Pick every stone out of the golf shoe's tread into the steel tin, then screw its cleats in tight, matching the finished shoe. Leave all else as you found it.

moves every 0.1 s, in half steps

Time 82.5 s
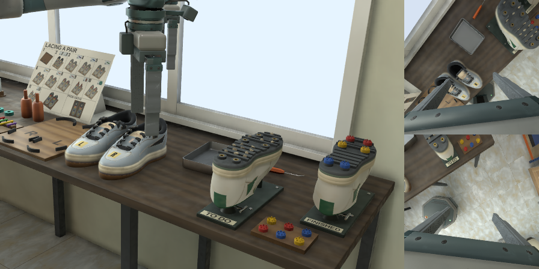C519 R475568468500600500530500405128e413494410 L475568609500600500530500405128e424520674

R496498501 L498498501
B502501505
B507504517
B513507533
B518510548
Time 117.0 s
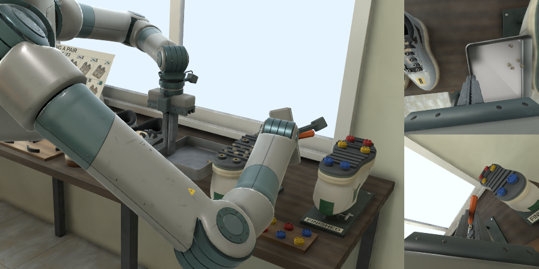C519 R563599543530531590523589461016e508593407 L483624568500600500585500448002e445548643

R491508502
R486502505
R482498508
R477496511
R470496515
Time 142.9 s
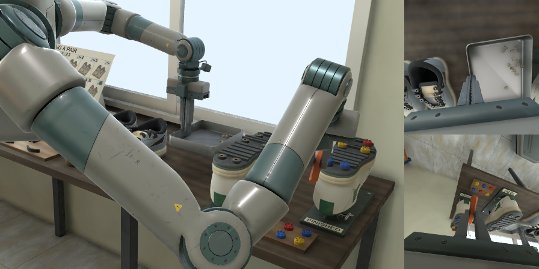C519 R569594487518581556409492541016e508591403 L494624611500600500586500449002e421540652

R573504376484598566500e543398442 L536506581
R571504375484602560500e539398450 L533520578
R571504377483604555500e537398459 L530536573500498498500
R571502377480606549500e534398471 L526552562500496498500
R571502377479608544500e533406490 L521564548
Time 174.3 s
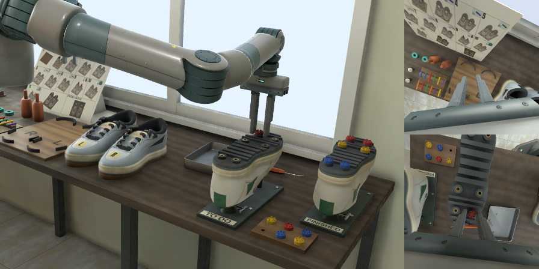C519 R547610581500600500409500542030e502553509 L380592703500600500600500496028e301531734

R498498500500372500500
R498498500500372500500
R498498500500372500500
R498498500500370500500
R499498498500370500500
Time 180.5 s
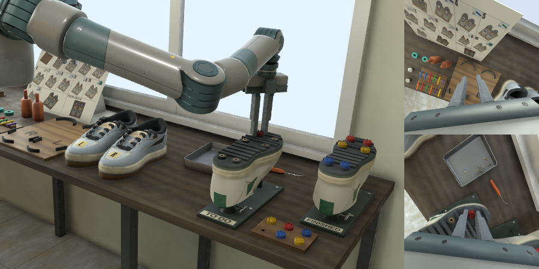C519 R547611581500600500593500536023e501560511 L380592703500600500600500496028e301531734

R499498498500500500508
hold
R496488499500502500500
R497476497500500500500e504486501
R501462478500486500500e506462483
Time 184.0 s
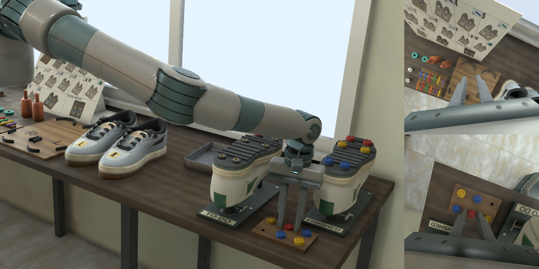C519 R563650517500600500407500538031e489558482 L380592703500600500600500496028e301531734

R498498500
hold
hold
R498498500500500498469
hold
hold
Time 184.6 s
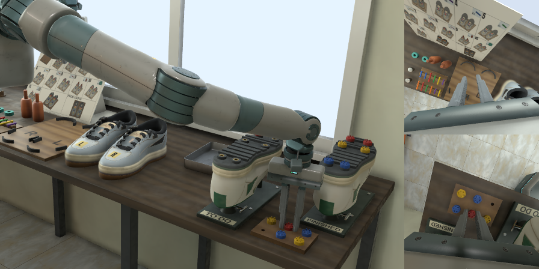C519 R563650517500600500407501538023e489558482 L380592703500600500600500496028e301531734

hold
R498488501
R498474501
R498446500500488500500
R496414499500468500500
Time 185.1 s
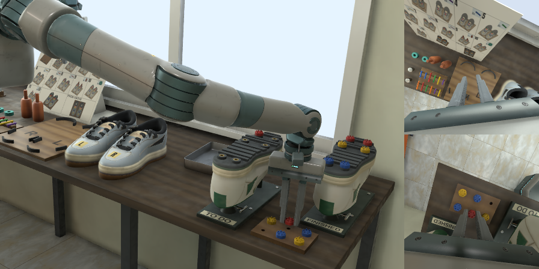C519 R563645517501600500406501534023e489556481 L380592703500600500600500496028e301531734

R496386501500448500500
R496370499500432500500
R497364505500420500500
R497362512500410502500
R495368528500402502500
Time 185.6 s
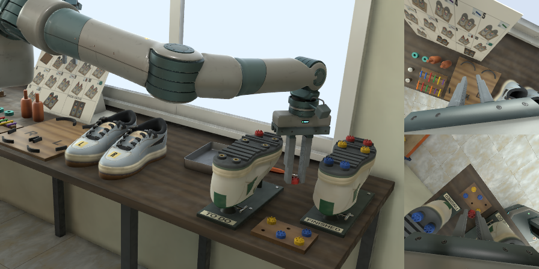C519 R562615519501600500403501475023e488545476 L380592703500600500600500496028e301531734

R493378548500392502500
R489396569498384500500
R488416592498380500500
R486438610498380500500
R487460624498384501500
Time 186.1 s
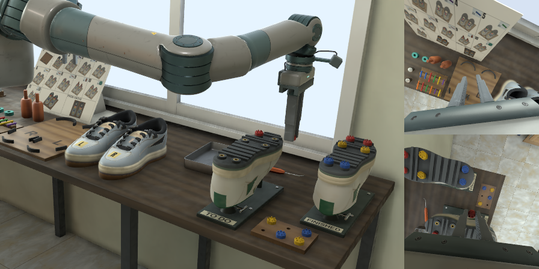C519 R560595538501600500461501408023e493542483 L380592703500600500600500496028e301531734

R485480632498388500500
R486492636500392500500
R485498632500396500500
R486504626500400500500
R487512604500414500500
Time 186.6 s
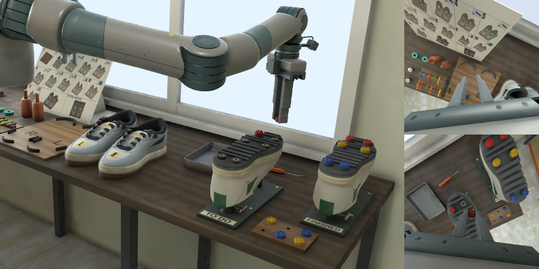C519 R558595568500600500542500409023e502545503 L380592703500600500600500496028e301531734

R491520570500434498500
R496518534500460498500
R497512512
R498502501502494500500
hold
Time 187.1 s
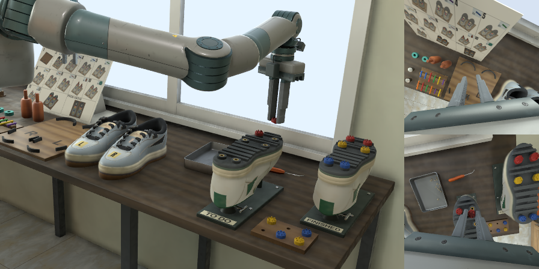C519 R557598574501600500563500422023e503546510 L380592703500600500600500496028e301531734

hold
hold
R499512498498498500500
R499526496498496500500
R501546496500494502500
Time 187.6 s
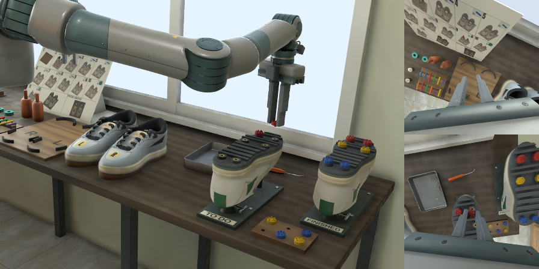C519 R557601574501600499564499423023e503547510 L380592703500600499600500496028e301531734

R501556496500494502500
R499550496500496500500
R499532498500504498500
R499514498500544498500
R498504500500588500500
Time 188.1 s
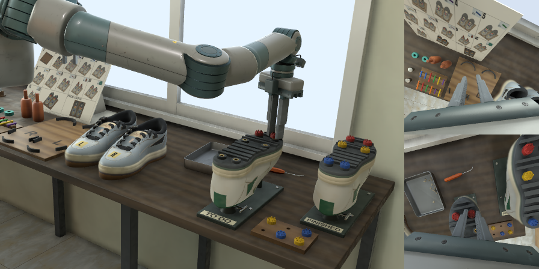C519 R558609574500600500553500415023e502550509 L380592703500600500600500496028e301531734

R499502498500620500500
R499502498500630500500
R499502498500632500500
R499502498500632500500
R499502498500630500500
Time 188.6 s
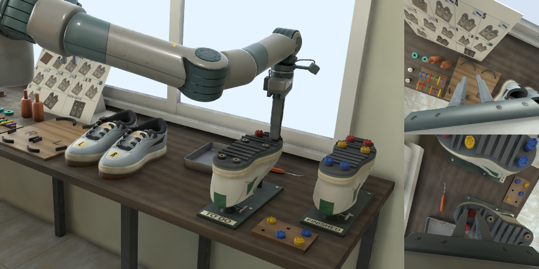C519 R558609574500600500456500410023e502552510 L380592703500600499600500496028e301531734

R499502498500630500500
R499502498500632498500
R499502498499632498500
R499502498498632500500
R499502498500632500500
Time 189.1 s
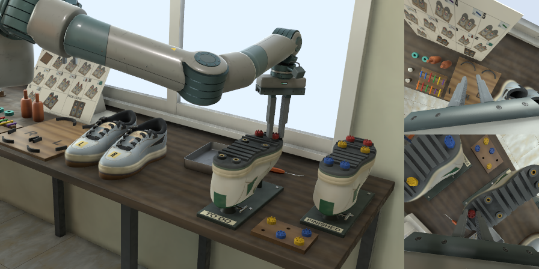C519 R558609574500600500400500491023e502555511 L380592703500600499600500496028e301531734

R497502497500632498500
R497502497500632498500
R497502497500632500500e497524514
R497502497498632500500
R497502497498632500500
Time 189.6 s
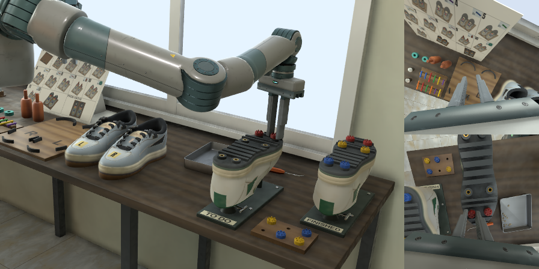C519 R558610574500600500441500581023e501559512 L380592703500600500600500496028e301530734

R496502499498632500500
R496502499498630500500
R496502499498630500500
R496502499498632500500
R496502499498632500500
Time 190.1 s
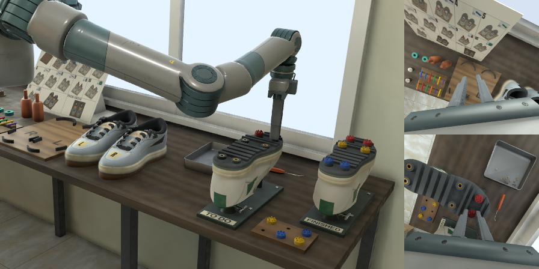C519 R558610574500600500539500592023e500562514 L380592703500600500600500496028e301530734

R496502499500632500500
R496502499500632500500e496528524
R498502500500632500500
R498502500500632502500
R498502500500632502500
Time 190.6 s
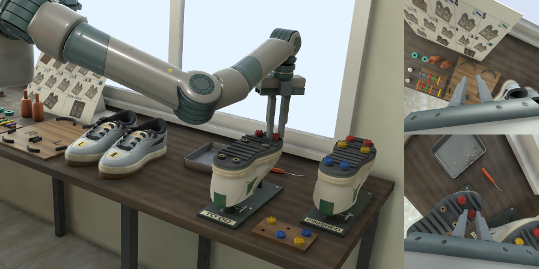C519 R558610574500600500599500513023e499568517 L380592703500600500600500496028e301531734

R498502500500624500500
R498502500500586500500
hold
hold
hold
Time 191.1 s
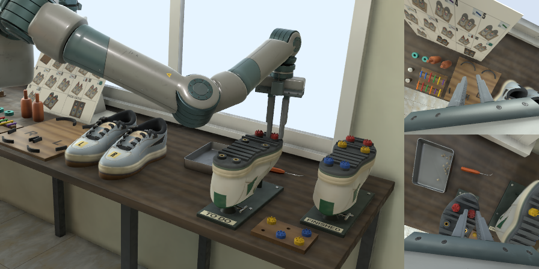C519 R558610574500600499594499466023e498571520 L380592703500600500600500496028e301531734

hold
R498500500500456500510e510468484
R498498500500410502507e518432461
R498498500500380502500e519416455
R497496495501374502500
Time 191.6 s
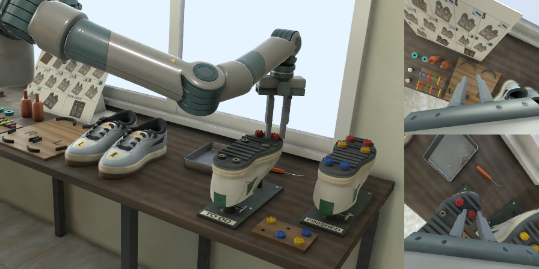C519 R558610574500600498598500519030e501562514 L380592703500600499600500496028e301531734

R497496497502372500500
R497496497502372500500
R499496498502374500500
R498498500501374502500
R498498500502374500500
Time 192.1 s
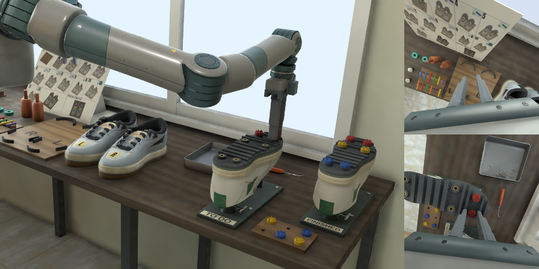C519 R558610574500600499546501589030e502556511 L380592703500600500600500496028e301530734

R498498500500372500500
R499496498500372500500
R498496500500372500500
R498496500502372500500
R498498500502372500500
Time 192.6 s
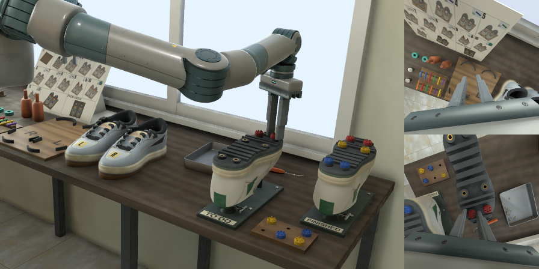C519 R558610574500600500440500580030e502553510 L380592703500600499600500496028e301530734

R499498498500374500500
R498498500500374500500
R498498500500372500500
R498498500500372502500
R498498500500372500500
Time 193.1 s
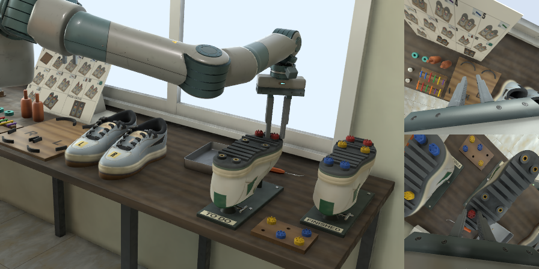C519 R558610574500600499400500493030e502550509 L380592703500600500600500496028e301530734

R498498500500374500500
R498498500500374500500
R499498498500372502500
R499498498500372502500
R499498498500372500500
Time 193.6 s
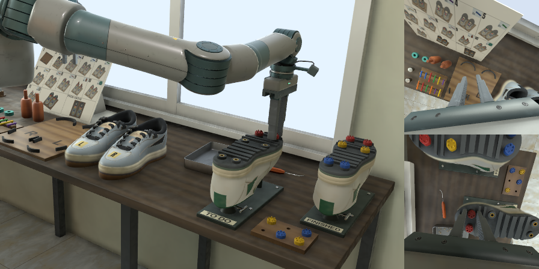C519 R558610574500600499444499417030e503548509 L380592703500600500600500496028e301530734

R498498500500374500500
R498496500500374500500
R496498499500372502500
R496498499500380502500
R498498500500418500500
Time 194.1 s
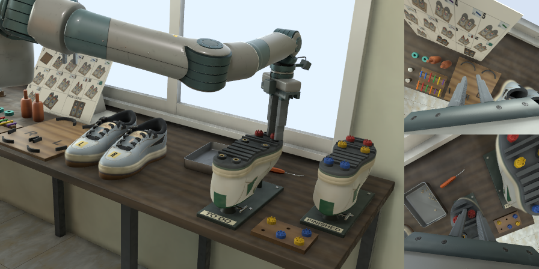C519 R557610574500600499546500411030e503547509 L380592703500600500600500496028e301530734

R498496500500460500500
hold
R498498500
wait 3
R499498498
hold
R497498497
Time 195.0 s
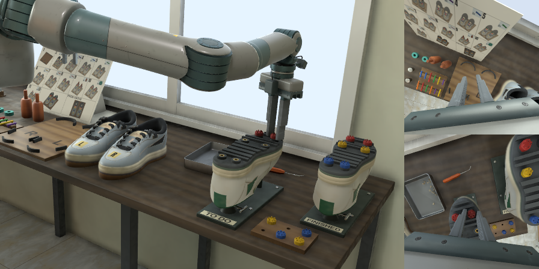C519 R558610574500600499555500416030e503547509 L380592703500600500600500496028e301530734

hold
hold
hold
R498498500500544500470
R498500500500590498500
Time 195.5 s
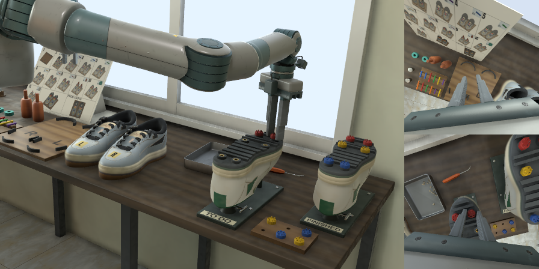C519 R557610573500600499549500413028e503547509 L380592703500600500600500496028e301530734

R498500500500618498500
R499500498500626498500
R499500498500628500500
R499500498500628500500
R499500496500628500500
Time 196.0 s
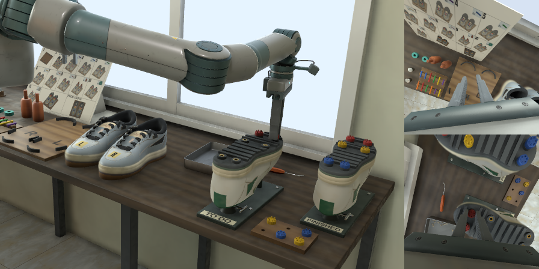C519 R557610574500600500465500406022e503548509 L380592703500600499600500496028e301530734

R499500496500628500500
R499500496500628500500
R499500496498628500500
R499500496498628500500
R499500496498628500500
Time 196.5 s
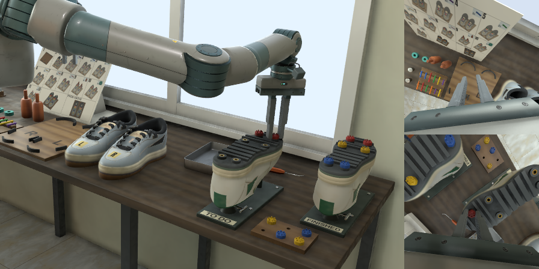C519 R558610574500600500401500490022e503550510 L380592703500600499600500496028e301530734

R497500495500626498500
R497500495499626498500
R497500495498628500500
R497500495498628500500
R497500495498628500500
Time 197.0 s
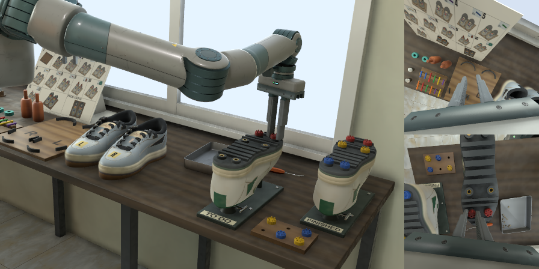C519 R558610574500600500431500572022e502553510 L380592703500600499600500496028e301530734

R495500495498628500500
R495500497498628500500
R495500497498626500500
R495500497500626500500
R495500497500628500500
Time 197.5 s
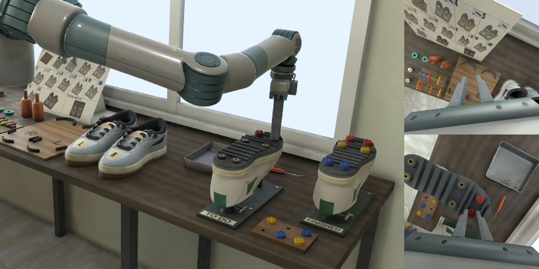C519 R558610574501600500533500594022e502555510 L380592703500600500600500496028e301530734

R495500497500628502500
R497500497500628500500
R496500499500628500500
R496500499500628500500
R496500499500626500500
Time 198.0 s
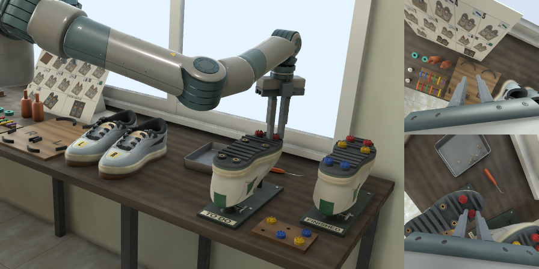C519 R558610574500600500598500522022e501558512 L380592703500600500600500496028e301530734

R496500499500620500500
R498500500500582500500
R498500500500540500500
hold
hold
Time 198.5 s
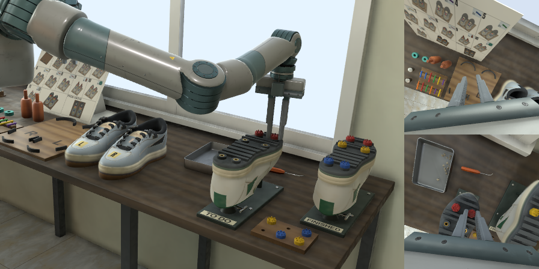C519 R558610574500600500594500466022e501560513 L380592703500600499600500496028e301530734

hold
R498500500500454500510
R498500500500408500508
R499498498500378500500
R499496498500372500500
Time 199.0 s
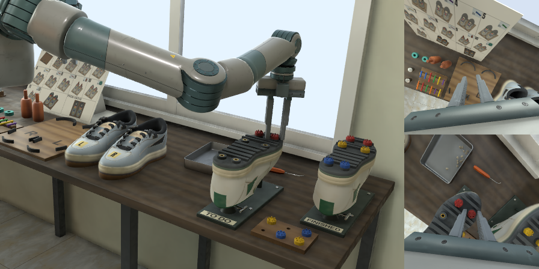C519 R558611574500600499600500500030e501559512 L380592703500600499600500496028e301531734

R499496498500372500500
R498496500502372500500
R498498500500370500500
R498498500500370500500
R498498500500370500500
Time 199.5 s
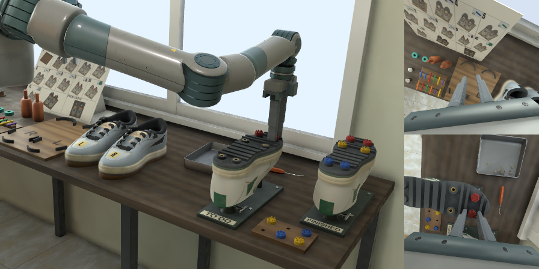C519 R558611574500600499543501590030e502555511 L380592703500600500600500496028e301530734

R499498498500372500500
R498496500501372502500
R498496500501370502500
R498498500502370500500
R496500499500370500500
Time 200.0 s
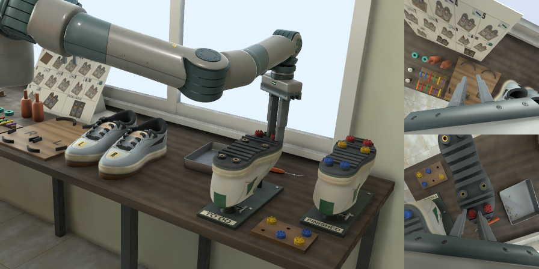C519 R558610573499600499455500589030e502552510 L380592703500600500600500496028e301530734

R496498499500370500500
R498496500500370500500
R498496500502372500500
R498498500500372500500
R499498498500370500500
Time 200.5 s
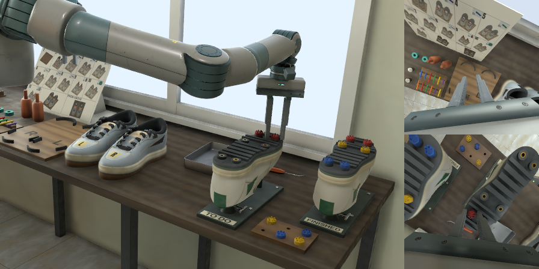C519 R557611574500600500400500498030e502550509 L380592703500600500600500496028e301530734

R499498498500370500500
R499498498500370502500
R498498500500372502500
R498498500500372500500
R498496500500370500500
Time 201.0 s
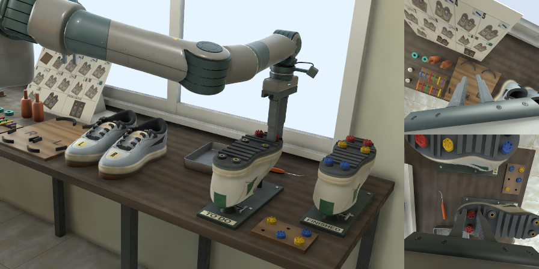C519 R557611573500600499441499419030e503548509 L380592703500600500600500496028e301530734

R498496500500370500500
R498498500500370502500
R498498500500372502500
R498498500500378500500
R498498500500416500500
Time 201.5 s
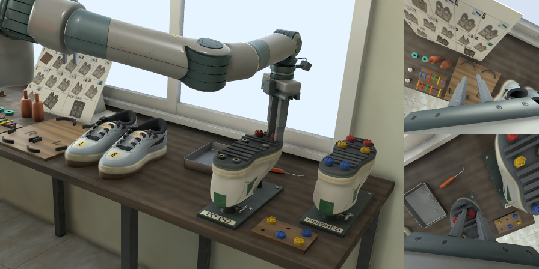C519 R558611574500600499547500412030e503547509 L380592703500600500600500496028e301530734

R498498500500458500500
hold
hold
hold
R499498498500546500470
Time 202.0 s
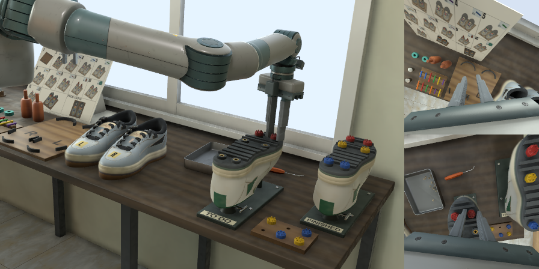C519 R558611574500600499562500422030e503546509 L380592703500600500600500496028e301530734

R497500497500592498500
R499500498500622498500
R499500498500628498500
R499500498500630500500
R499500498500630500500
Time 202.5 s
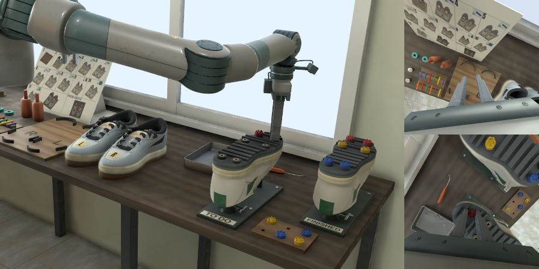C519 R557611574500600500482500402023e503548509 L380592703500600499600500496028e301530734

R499500498500630500500
R499500498500630500500
R499500498500630500500
R499500498498630500500
R499500496498630500500
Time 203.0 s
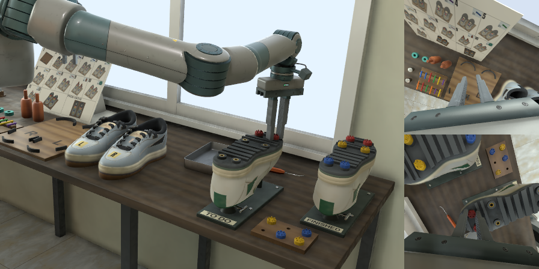C519 R558611574499600500407499465023e503550509 L380592703500600499600500496028e301530734

R499500496500630498500
R497500495500628498500
R497500495498628500500
R497500495498630500500
R497500497498630500500
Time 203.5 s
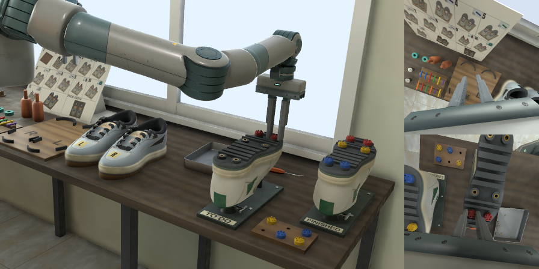C519 R558611574500600500421500561023e502552509 L380592703500600499600500496028e301530734

R497500497498630500500
R497500497498630500500
R497500497498630500500
R497500497498628500500
R497500497498628500500
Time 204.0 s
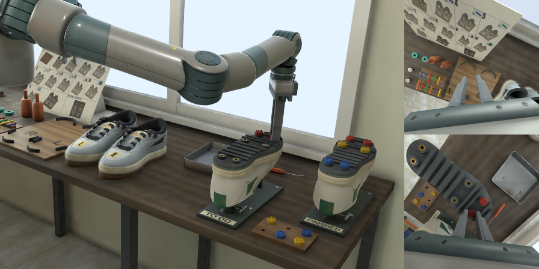C519 R558611574500600500501500600023e502554510 L380592703500600499600500496028e301530734

R497500497498630500500
R497500497498630500500
R497500497498626500500
R498498500500468500500
hold
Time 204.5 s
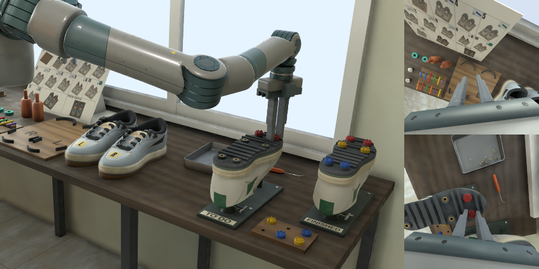C519 R558611574500600500581500559023e501557511 L380592703500600499600500496028e301530734

hold
hold
hold
R499498498500528500500
R499498498500558500500
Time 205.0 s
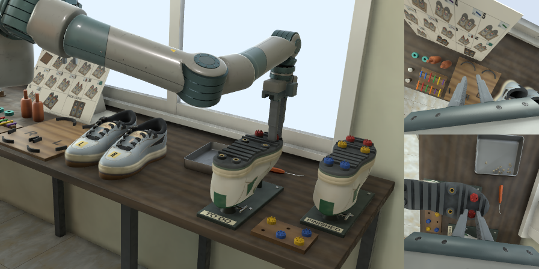C519 R558611574500600500558500581023e501556510 L380592703500600499600500496028e301531734

R499498498500578500500
R498498500500582500500
R498498500500582500500
R498498500500578500500
R499498498500556500500
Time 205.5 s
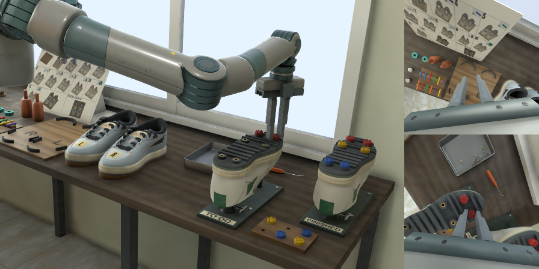C519 R558611574500600500594500533023e501558511 L380592703500600499600500496028e301530734

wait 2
R498500500500504500500
hold
R498500500500504500510
R498500500500504500509
hold
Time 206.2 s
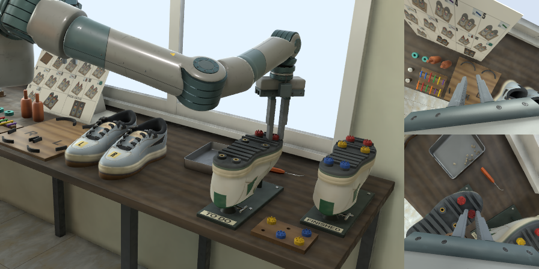C519 R558611574500600500598500522022e501558511 L380592703500600500600500496028e301530734

hold
hold
hold
R498496500
R498482500
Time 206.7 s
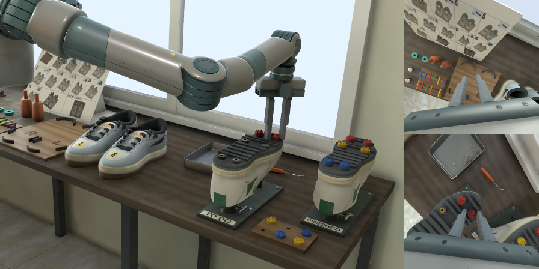C519 R558611574500600500598500520031e501558511 L380592703500600499600500496028e301531734

R498468493500498500500
R496456466500490500500
R491456434500480500500
R487472400502470500500
R482494380502464500500
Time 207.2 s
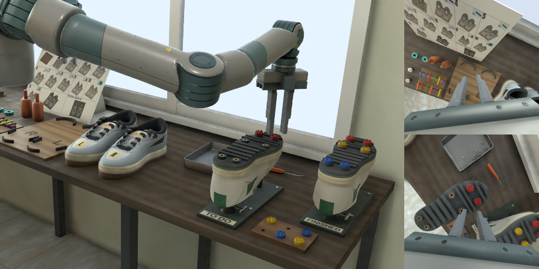C519 R556603561500600500594500534031e500554503 L380592703500600499600500496028e301530734

R482516370500460500500
R483530373500456500500
R483548381500452502500
R483566391500450502500
R486586406500450502500
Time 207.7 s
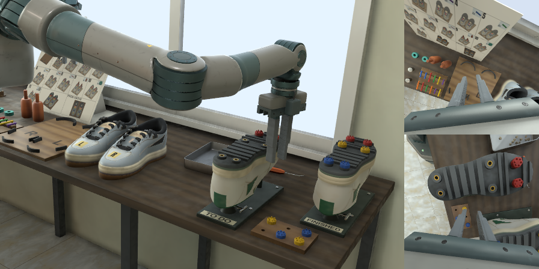C519 R553614534500600500576500565031e490549480 L380592703500600499600500496028e301531734

R488600423500452500500
R490610448500458500500
R493608468500464500500
R496586485500474500500
R498558493500482498500
